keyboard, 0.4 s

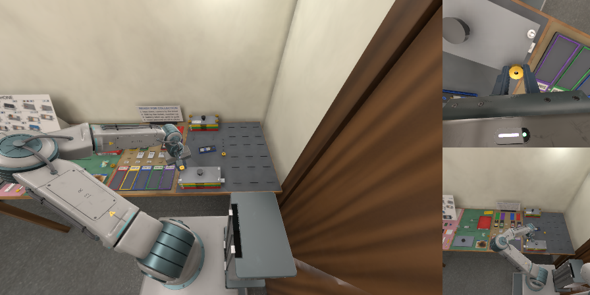R -200 620 433, 0 100 0, -89 0 -46, 22. Base. Head -91 47. Camera 704, 0 74 68, 100 0 0

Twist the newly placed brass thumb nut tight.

> w1 q35 z11
